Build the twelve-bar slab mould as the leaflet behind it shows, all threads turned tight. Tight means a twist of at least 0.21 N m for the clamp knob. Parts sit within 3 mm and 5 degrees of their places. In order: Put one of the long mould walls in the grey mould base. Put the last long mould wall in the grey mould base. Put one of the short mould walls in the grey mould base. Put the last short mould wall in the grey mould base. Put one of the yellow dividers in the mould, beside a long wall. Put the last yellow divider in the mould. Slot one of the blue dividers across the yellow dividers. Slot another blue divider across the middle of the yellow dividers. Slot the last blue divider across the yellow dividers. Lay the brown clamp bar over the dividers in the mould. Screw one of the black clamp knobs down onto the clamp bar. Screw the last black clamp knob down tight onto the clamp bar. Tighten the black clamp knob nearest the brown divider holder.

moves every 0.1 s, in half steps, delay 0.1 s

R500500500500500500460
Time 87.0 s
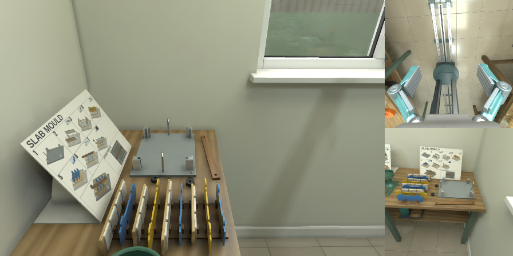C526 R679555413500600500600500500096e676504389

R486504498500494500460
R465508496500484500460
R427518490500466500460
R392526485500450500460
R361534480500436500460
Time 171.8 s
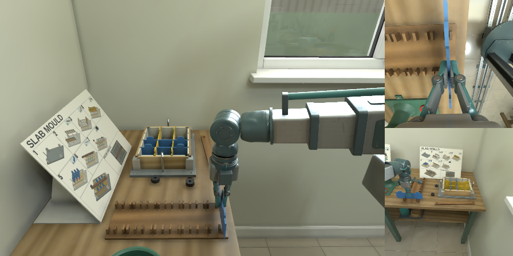C526 R520621384500600499600500502003e544560378

R491380522500490500500
R478410550500478500500
R463442581500464500500
R448474616500452500500
R437490636500442500500
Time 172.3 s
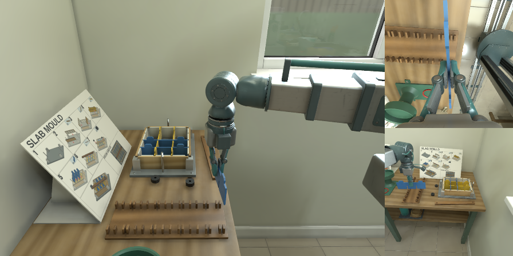C526 R516598393500600499599500516003e541542383

R433498649502436500500
R432500653502434500500
R432500653502434500500
R432500653502434500500
R432502653500434502500
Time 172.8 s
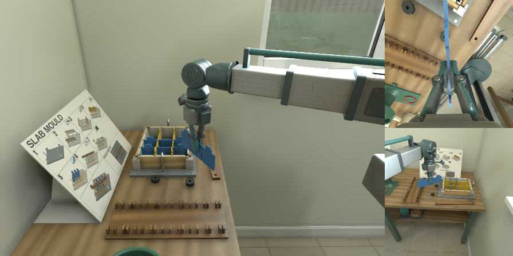C526 R502598423500600499582500558003e526541410

R432502653500432502500
R431502651500432502500
R429500651502432500500
R431500651502434500500
R431500651502434500500
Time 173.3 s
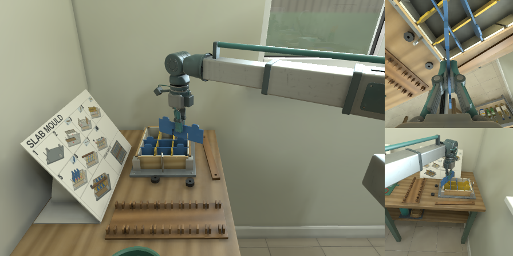C526 R487598455500600499545501589003e510541439

R435500646500438502500
R439504636500442502500
R449524612500450500500
R463546585502462500500
R478562550502476500500
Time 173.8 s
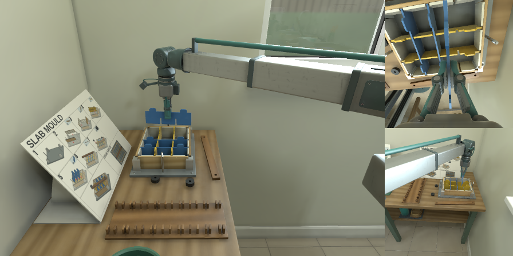C526 R475600483500600499505501600003e495542467

R490560524
R497540507
R500520500
hold
hold
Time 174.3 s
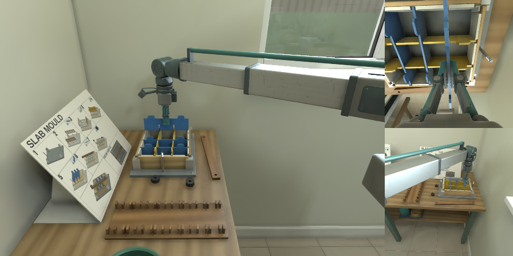C526 R473609488500600500498500600003e492551472

R500500500
hold
R500504500500500500506
R498510500
R498516500500502500500
R498520500
R500520500
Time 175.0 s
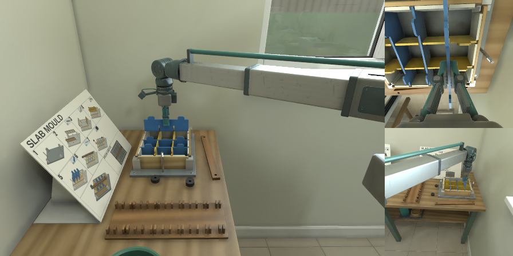C526 R472610488500600500498500600003e492552472

R500520500
R500528500
R500540500
R500552500
R500558500
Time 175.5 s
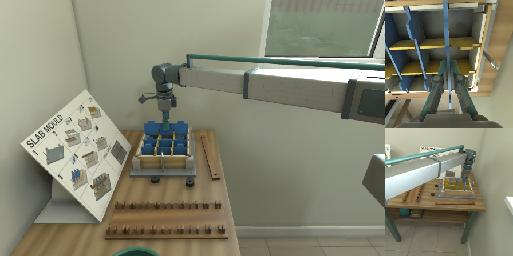C526 R472616488500600500499500600003e492557472

R500554500
R500544500
R500528500
hold
hold
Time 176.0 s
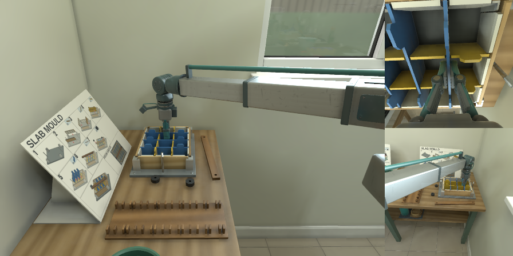C526 R472626488500600500499500600003e492566473

hold
R500502500500500500510
hold
hold
hold
hold
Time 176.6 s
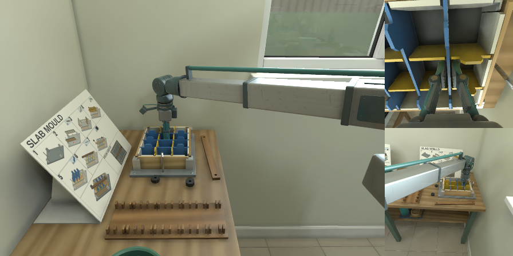C526 R472627488500600500499500600010e492567472

hold
R500488500
R500468500
R500438500
R502410500
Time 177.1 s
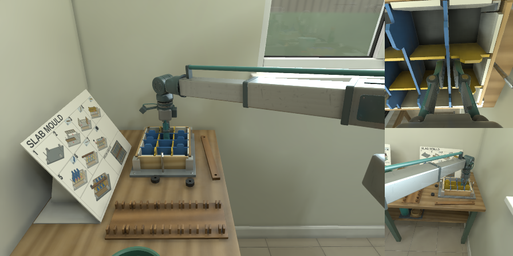C526 R472626488500600500499500600016e492565472

R515398493500514500500
R538404484500534500500
R567428473500562500524
R593460462500586500500
R614484453500606500500
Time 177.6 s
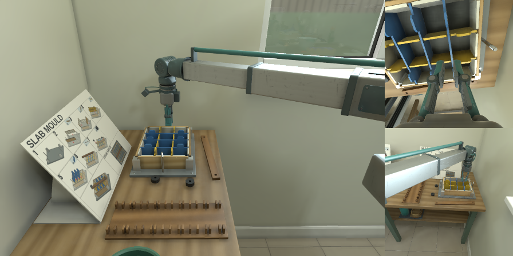C526 R477607486500600500514500599016e497549470

R629496446500620500500
R635500444500626500500
R631500444500626500500
R620510450500614500500
R601526459498596500500
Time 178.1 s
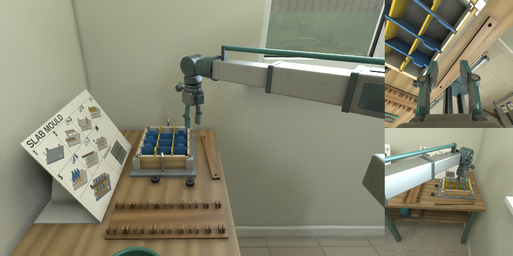C526 R503605475500600500582500557040e522547459

R572552470498570500500
R542578483500542498500
R517588493500520498500
R506582499
R502556500
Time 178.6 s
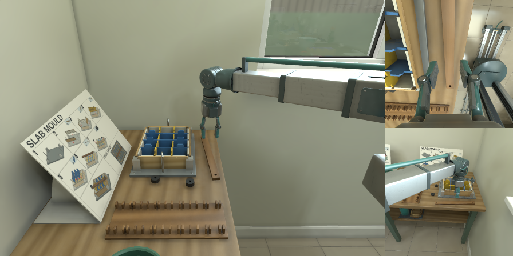C526 R517614469500600500599500512040e536556453

R500530500
hold
hold
R500500500
hold
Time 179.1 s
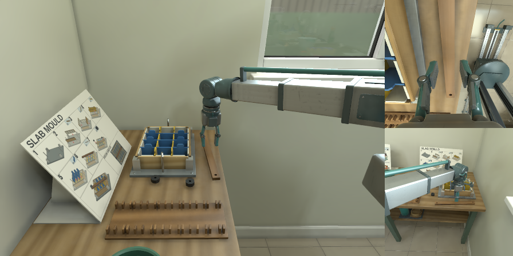C526 R518623469500600500599500511040e536563453

R500502500
R500520500
R500538500
R500554500
R500556500500500502500
R500550500
